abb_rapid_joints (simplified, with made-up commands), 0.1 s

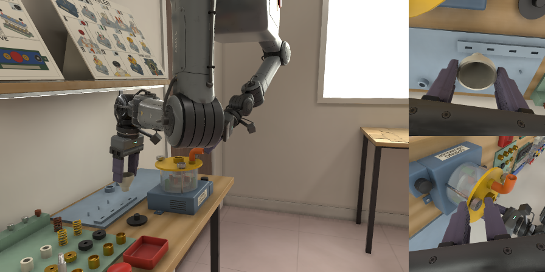R joints -35 61 -54 130 10 -8 64, 120 -88 166, 37 73 -57, -21 67 71, 25. L joints -7 13 -43 109 18 -87 20, 329 67 101, 16 -2 -99, 11 99 0, 55. Torso joints 579. Base. Camera -173 819 383, 31 -93 -19, -95 -31 -1
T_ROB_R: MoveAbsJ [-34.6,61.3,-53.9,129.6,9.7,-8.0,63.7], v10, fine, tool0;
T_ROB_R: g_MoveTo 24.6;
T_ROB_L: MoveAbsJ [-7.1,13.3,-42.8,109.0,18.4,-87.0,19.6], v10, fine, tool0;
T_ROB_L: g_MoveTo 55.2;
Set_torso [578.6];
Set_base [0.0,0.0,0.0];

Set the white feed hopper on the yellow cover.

T_ROB_R: MoveAbsJ [-39.0,57.9,-53.2,135.1,21.5,-28.7,52.3], v300, fine, tool0;
T_ROB_L: MoveAbsJ [-7.5,18.6,-48.6,119.1,17.9,-93.2,21.0], v500, fine, tool0;
T_ROB_L: g_MoveTo 45.7;
Set_base [0.1,-0.2,0.0];
